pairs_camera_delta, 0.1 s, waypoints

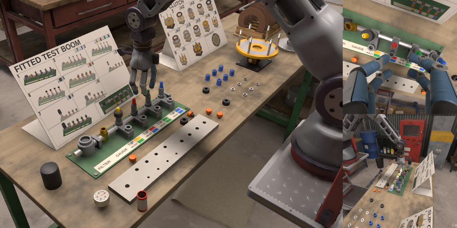R -94 -91 1137, -3 80 60, 32 -57 76, 37, tips 18 -27 146, 18 26 147, -18 25 146, -18 -25 147. Base. Camera 1576, 3 -79 -61

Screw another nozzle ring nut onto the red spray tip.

position x=+25 y=-13 z=+20 rotation rx=+0.5 ry=-11.3 rz=-8.9 grip=-1 thumb thumb_x=+0 thumb_y=+1 thumb_z=+1 index index_x=+0 index_y=+0 index_z=+0 middle middle_x=+0 middle_y=+1 middle_z=+0 ring ring_x=+0 ring_y=-1 ring_z=+0 | base forward=+0 left=+0 turn_left=+0.0
